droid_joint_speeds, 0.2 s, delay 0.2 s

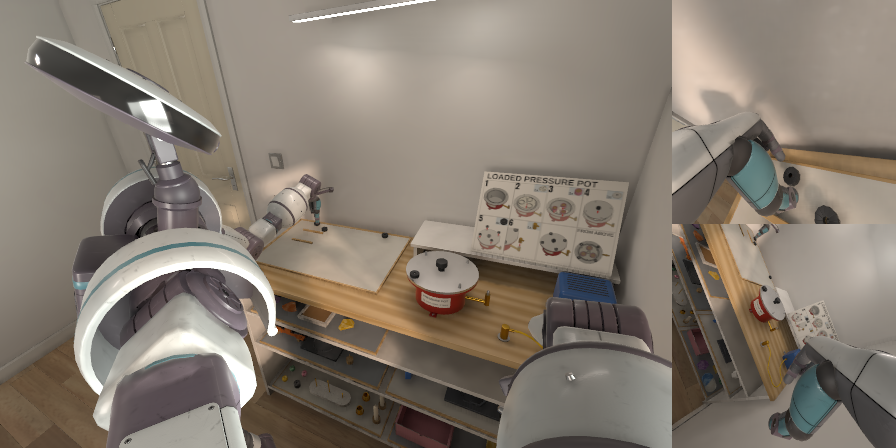R joints 46 103 -36 128 87 -34 -28, 545 -452 1138, 37 -27 -89, 58 81 -1, 34, tips 21 21 153, 21 96 155, 9 54 93. L joints 43 39 14 66 0 -78 44, 673 830 882, -1 0 -100, -31 -95 1, 30, tips 21 -24 153, 22 -93 155, 8 -55 93. Torso joints 527. Base. Camera 76 -598 1640, 39 79 -46, 87 -49 -10

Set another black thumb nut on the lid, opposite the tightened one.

[0.00, -0.01, 0.01, 0.00, -0.01, -0.01, 0.01, 0.71, 0.000, 0.000, 0.000, 0.000, 0.000, 0.000, 0.000, 0.000, 0.000, 0.01, -0.01, 0.00, -0.03, -0.01, 0.03, 0.00, 0.75, 0.000, 0.000, 0.000, 0.000, 0.000, 0.000, 0.000, 0.000, 0.000, 0.000, 0.000, 0.000, 0.00]
